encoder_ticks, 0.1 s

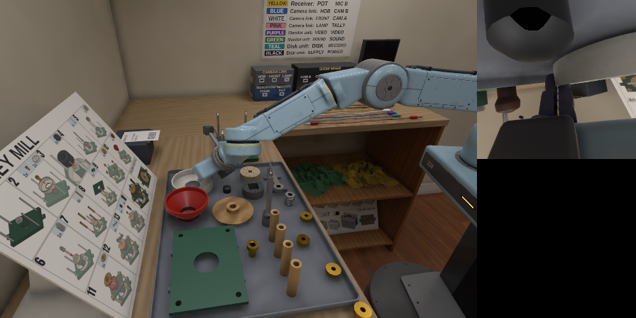R joints -10 76 5 43 -69 49 -110, 856 70 26, 55 -40 -73, 58 81 0, 3. Torso joints 581. Camera 710 713 451, 8 -86 -50, -100 -9 0
1931,2916,2107,2536,1260,2609,797,3,581

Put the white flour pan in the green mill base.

1933,2888,2112,2546,1268,2624,775,0,581
